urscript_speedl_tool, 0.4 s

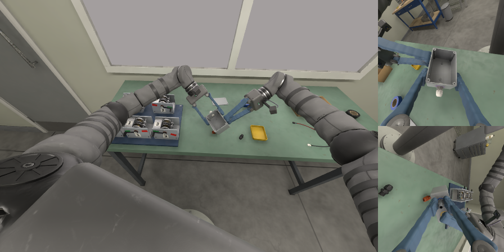R 184 459 417, -77 57 -28, -53 -82 -22, 14. L 125 479 450, 63 62 -47, -77 57 -28, 69. Camera 571, 0 77 63, 100 0 0

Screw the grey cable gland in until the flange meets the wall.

speedl(in_tool([0.000, 0.000, 0.000, 0.00, 0.00, 2.17]), a=5) # right
rq_move(238) # right
speedl(in_tool([0.000, 0.000, 0.000, 0.00, 0.00, 0.00]), a=5) # left
rq_move(133) # left
